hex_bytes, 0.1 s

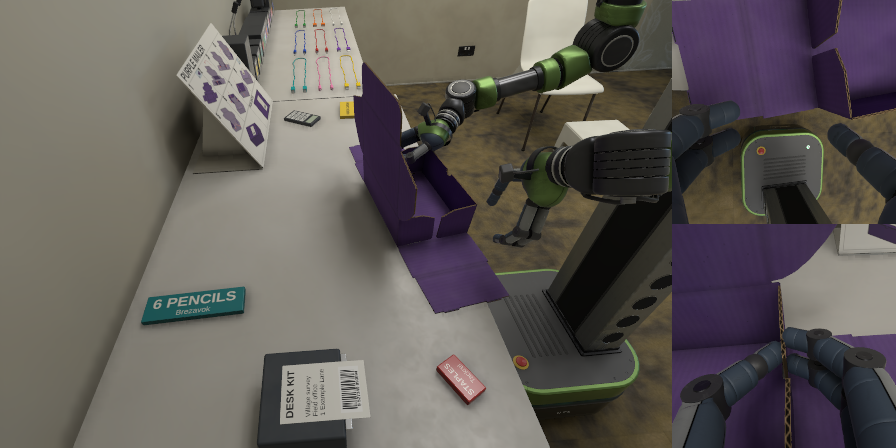R 118 506 784, -90 39 -22, -24 0 97, 0, tips 0 -7 145, 12 7 145, -12 7 145. L 276 455 491, -32 93 20, 0 -21 98, 66, tips 0 42 141, 12 -41 142, -12 -41 142. Base. Camera 571, -2 68 73, 100 3 0

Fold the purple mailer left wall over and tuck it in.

800800800800800800FFF80080080080080080080080080075F72B8147E28E581A7AB800800800800800800800800800800800800
